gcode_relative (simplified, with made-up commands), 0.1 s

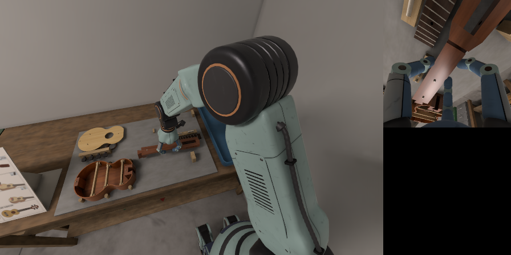R 432 206 69, -1 11 -99, -100 -4 0, 43, tips 0 -33 147, 23 15 145, -23 16 145. Base. Camera 48 190 667, 62 -16 -77, -26 -97 0

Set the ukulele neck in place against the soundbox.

G91 G1 X0.1 Y0.1 Z4.4 A0.0 B0.0 C0.0 S28.2
